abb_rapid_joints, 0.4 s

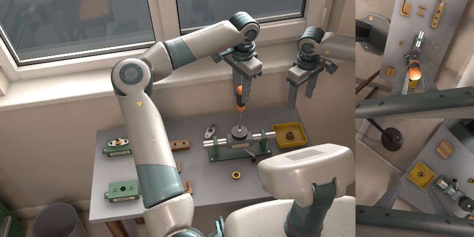R joints 106 37 -101 94 -78 88 -155, 641 -217 183, 0 0 -100, -50 87 0, 78. L joints 117 15 -98 88 116 -91 8, 586 10 307, 0 0 -100, 90 44 0, 31. Torso joints 624. Base. Camera -235 191 1151, 67 3 -74, -8 -99 -11
T_ROB_R: MoveAbsJ [105.6,37.4,-100.9,94.0,-77.9,87.9,-154.7], vmax, fine, tool0;
T_ROB_R: g_MoveTo 77.5;
T_ROB_L: MoveAbsJ [117.3,15.2,-97.6,88.5,116.1,-90.8,8.0], vmax, fine, tool0;
T_ROB_L: g_MoveTo 31.0;
Set_torso [624.4];
Set_base [0.0,0.0,0.0];

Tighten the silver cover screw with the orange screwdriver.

T_ROB_R: MoveAbsJ [105.6,37.4,-100.9,94.0,-77.8,87.9,-154.7], vmax, fine, tool0;
T_ROB_L: MoveAbsJ [123.2,14.2,-106.5,88.3,122.4,-84.6,59.6], vmax, fine, tool0;
T_ROB_L: g_MoveTo 21.6;
Set_base [0.1,0.0,0.0];
